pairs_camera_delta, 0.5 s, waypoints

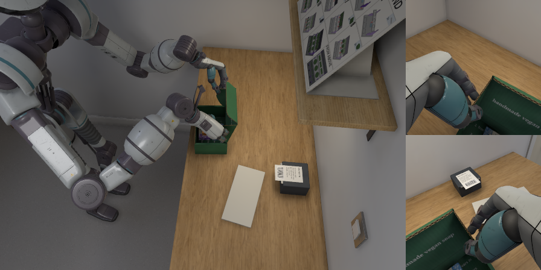R 72 -27 1461, 31 5 95, 64 73 -25, 10, tips 24 42 153, 30 76 156, 6 68 152. L 79 -208 1585, 26 90 34, -71 42 -56, 9, tips 23 -42 153, 28 -75 156, 6 -68 152. Base. Camera 2220, 0 -59 -81

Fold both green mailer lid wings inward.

R: position x=+2 y=-30 z=+22 rotation rx=+0.1 ry=-0.3 rz=-0.1 grip=+22 thumb thumb_x=-2 thumb_y=-9 thumb_z=+0 index index_x=+0 index_y=+10 index_z=-2 middle middle_x=+0 middle_y=+15 middle_z=+2 | L: position x=-5 y=+28 z=-21 rotation rx=+0.1 ry=-0.5 rz=-0.6 grip=+23 thumb thumb_x=-2 thumb_y=+9 thumb_z=+0 index index_x=+4 index_y=-13 index_z=-3 middle middle_x=+0 middle_y=-15 middle_z=+2
